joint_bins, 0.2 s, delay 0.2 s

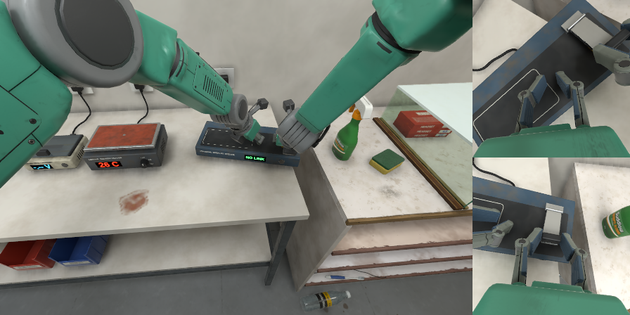R joints 123 -9 17 100 52 31 -35, 628 -155 83, 68 -11 -72, -16 -99 0, 33. L joints 111 -19 19 67 0 -9 -19, 663 -62 60, 45 -37 -81, -64 -77 0, 20. Torso joints 313. Base. Head 0 45. Camera 123 0 518, 70 0 -71, 0 -100 0

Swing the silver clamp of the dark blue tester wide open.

132 127 122 113 199 107 57 63 127 128 128 127 128 128 128 42 129 128 128 128 128 128
